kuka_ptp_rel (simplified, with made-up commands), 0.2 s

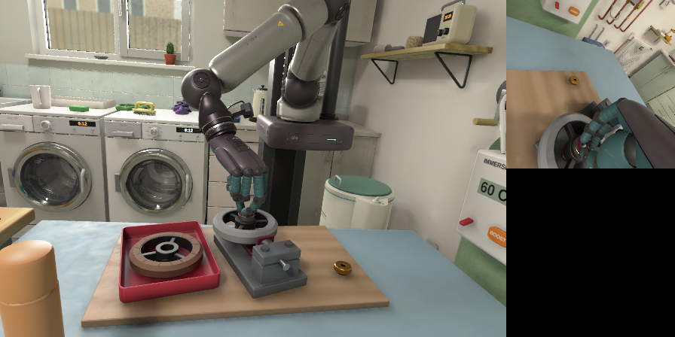R joints 11 56 -43 88 -98 -72 55, 535 -229 95, 2 1 -100, 77 64 2, 2, tips 14 37 124, 23 55 124, 6 54 123, -10 40 63, -21 39 57. Torso joints 633. Camera 1079 -319 330, -95 17 -28, 16 99 7

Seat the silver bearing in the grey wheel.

PTP_REL {A1 0.21, A2 0.33, A3 0.15, A4 -0.13, A5 0.16, A6 0.07, A7 -0.23}
GRIP(0.0)
SET_middle({middle_x 0.0, middle_y -1.0, middle_z 0.0})
SET_ring({ring_x 0.0, ring_y 0.0, ring_z -1.8})
